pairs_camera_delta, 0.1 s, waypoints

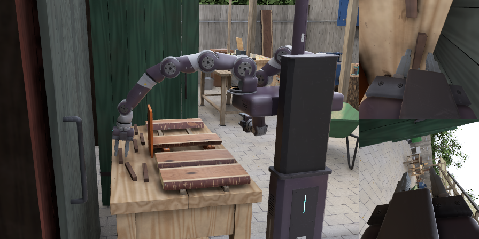R 364 -3 2105, -26 -25 93, 0 -96 -26, 46. L -273 159 1676, -13 96 24, -97 -8 -21, 36. Base. Camera 630, 0 -96 -26

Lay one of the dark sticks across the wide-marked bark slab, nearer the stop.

R: position x=+0 y=+0 z=-1 rotation rx=-0.3 ry=-0.4 rz=-0.1 | L: position x=-2 y=+16 z=+3 rotation rx=+0.0 ry=-0.1 rz=+0.1 | base forward=+0 left=+0 turn_left=+0.0
